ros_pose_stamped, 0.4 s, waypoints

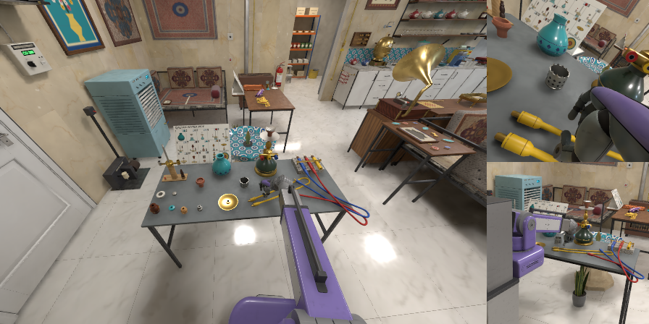R 692 89 43, -9 20 -98, 93 36 -1, 6, tips 18 30 104, 18 66 105, 6 36 87, -9 31 78, -18 32 70. Base. Camera 41 175 858, 76 4 -65, 5 -100 0
pose: {position: {x: 0.6919, y: 0.0890, z: 0.0434}, orientation: {x: -0.562, y: -0.820, z: -0.060, w: 0.094}}
gripper: {position: 0.0059}
thumb: {thumb_x: 0.0176, thumb_y: 0.0302, thumb_z: 0.1036}
index: {index_x: 0.0182, index_y: 0.0660, index_z: 0.1055}
middle: {middle_x: 0.0062, middle_y: 0.0362, middle_z: 0.0866}
ring: {ring_x: -0.0086, ring_y: 0.0311, ring_z: 0.0779}
little: {little_x: -0.0185, little_y: 0.0321, little_z: 0.0703}
base: {forward: 0.0000, left: 0.0000, turn_left: 0.000}

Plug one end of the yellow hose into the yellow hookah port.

pose: {position: {x: 0.6805, y: 0.1133, z: 0.0332}, orientation: {x: -0.510, y: -0.852, z: -0.057, w: 0.102}}
gripper: {position: 0.0063}
thumb: {thumb_x: 0.0176, thumb_y: 0.0301, thumb_z: 0.1036}
index: {index_x: 0.0177, index_y: 0.0664, index_z: 0.1050}
middle: {middle_x: 0.0061, middle_y: 0.0363, middle_z: 0.0868}
ring: {ring_x: -0.0086, ring_y: 0.0309, ring_z: 0.0774}
little: {little_x: -0.0174, little_y: 0.0327, little_z: 0.0702}
base: {forward: 0.0000, left: 0.0001, turn_left: 0.000}
